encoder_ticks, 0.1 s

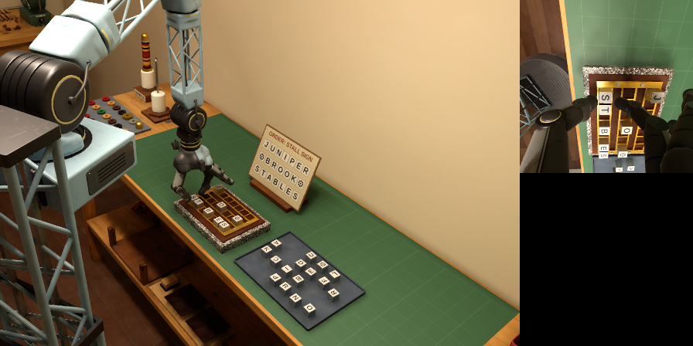R joints -3 65 -2 115 25 -2 3, 587 6 81, 3 -3 -100, 90 -43 5, 28, tips 0 -27 176, 30 124 157, 0 25 178, -30 121 161. Torso joints 856. Camera -579 -743 1094, 76 34 -56, 44 -90 5
2013,2788,2030,3351,2333,2031,2085,28,0,-27,176,30,124,157,0,25,178,-30,121,161,856

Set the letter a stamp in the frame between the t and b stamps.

2045,2773,2026,3362,2363,2037,2118,28,0,-27,175,30,124,157,0,24,178,-30,125,156,856
